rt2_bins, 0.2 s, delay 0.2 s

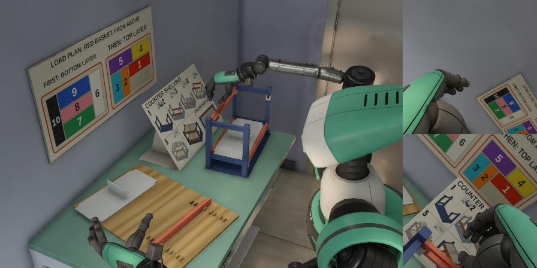R 423 -596 1081, 30 -11 -95, 94 -11 31, 21, tips 15 30 124, 21 66 125, 4 67 125, -12 68 122, -27 69 109. L 572 186 1191, 17 -98 5, -98 -17 6, 96, tips 15 12 123, 21 -106 124, 4 -106 125, -13 -107 122, -28 -104 102. Base. Camera 314 899 1886, 9 -84 -54, -99 -10 -2

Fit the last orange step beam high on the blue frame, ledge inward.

0 136 163 119 131 134 124 189 128 126 129 128 129 129 128 128 128 128 128 128 128 128 128 128 128 128 128 128 128 0 128 128 128 128 128 128 128 128 128 128 128 128 128 128 128 128 128 128
